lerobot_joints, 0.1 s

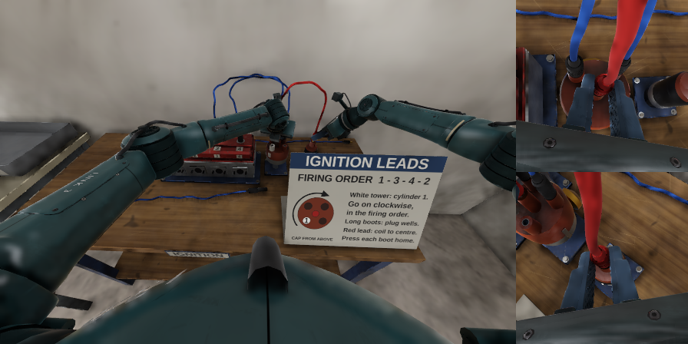R joints 86 37 -99 59 117 -45 -39, 676 -202 184, 42 49 -76, 76 -65 1, 16. L joints 78 0 -84 55 47 -59 49, 673 -56 187, 64 -15 -76, -25 -97 -2, 16. Torso joints 443. Base. Head 2 47. Camera 108 4 572, 69 3 -72, 4 -100 0
{"right_j1.pos": 86.3, "right_j2.pos": 36.7, "right_j3.pos": -98.8, "right_j4.pos": 59.4, "right_j5.pos": 117.1, "right_j6.pos": -44.6, "right_j7.pos": -39.3, "right_grip.pos": 15, "left_j1.pos": 78.4, "left_j2.pos": -0.1, "left_j3.pos": -84.4, "left_j4.pos": 55.4, "left_j5.pos": 46.7, "left_j6.pos": -59.3, "left_j7.pos": 49.0, "left_grip.pos": 15, "t1.pos": 443.4, "forward.pos": 0.0, "left.pos": 0.0, "turn_left.pos": 0.0, "pan.pos": 2.2, "tilt.pos": 46.5}

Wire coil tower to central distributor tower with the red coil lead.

{"right_j1.pos": 85.6, "right_j2.pos": 35.6, "right_j3.pos": -101.2, "right_j4.pos": 58.3, "right_j5.pos": 118.0, "right_j6.pos": -42.4, "right_j7.pos": -38.9, "right_grip.pos": 0, "left_j1.pos": 77.8, "left_j2.pos": -1.3, "left_j3.pos": -86.7, "left_j4.pos": 52.3, "left_j5.pos": 47.8, "left_j6.pos": -57.1, "left_j7.pos": 49.7, "left_grip.pos": 0, "t1.pos": 442.0, "forward.pos": 0.0, "left.pos": 0.2, "turn_left.pos": 0.0, "pan.pos": 2.3, "tilt.pos": 46.5}
